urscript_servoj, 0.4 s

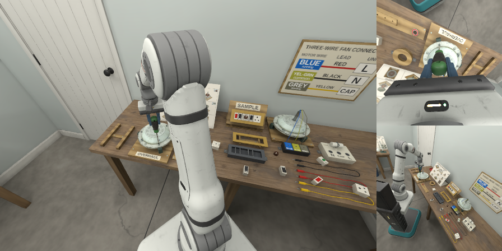R joints 9 17 106 0 57 -169, 539 -75 221, 2 0 -100, 35 94 1, 31. Torso joints 466. Base. Head -35 43. Camera -9 103 706, 60 -42 -68, -57 -82 0
servoj([0.1576, 0.2887, 1.8509, 0.0067, 0.9876, -2.9452])
rq_move(183)
set_torso([0.466])
set_base([0.000, 0.000, 0.0000])
set_head([-0.6073, 0.7443])

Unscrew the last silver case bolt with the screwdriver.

servoj([0.1579, 0.2700, 1.8398, 0.0053, 1.0175, -2.9313])
rq_move(205)
